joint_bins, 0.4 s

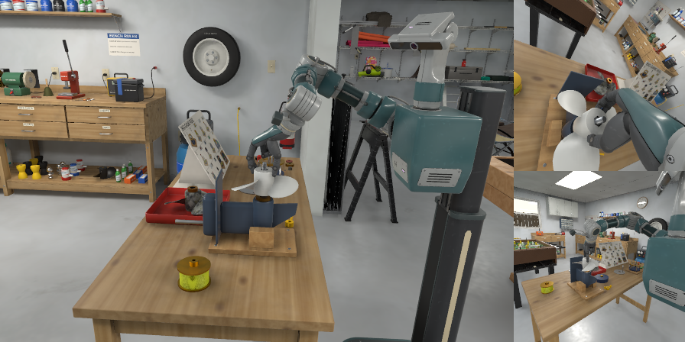R joints 117 9 -103 101 83 -96 118, 502 72 231, -1 0 -100, 86 -51 -1, 46, tips 15 16 124, 24 77 125, 6 77 125, -10 42 56, -22 41 51. Torso joints 637. Camera 488 1075 557, 3 -95 -31, -100 -4 3

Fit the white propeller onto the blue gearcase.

125 127 125 129 125 130 131 84 128 128 128 128 128 128 128 128 128 128 128 128 128 128 128 128
